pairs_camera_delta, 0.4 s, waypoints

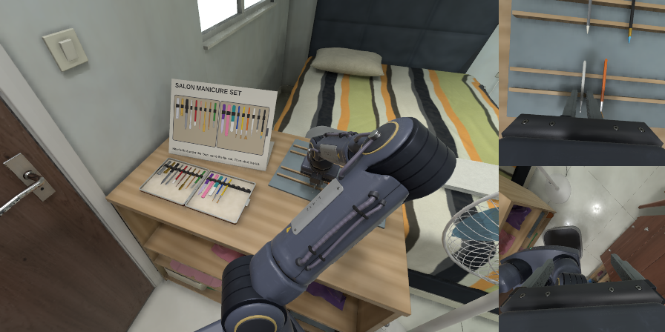R 349 393 80, 0 72 70, 39 64 -66, 110. L 237 59 829, 13 50 86, 89 31 -32, 17. Base. Head 67 44. Camera 659, 0 -72 -70

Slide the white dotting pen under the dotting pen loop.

R: position x=+0 y=+0 z=+0 | L: position x=+0 y=+4 z=+4
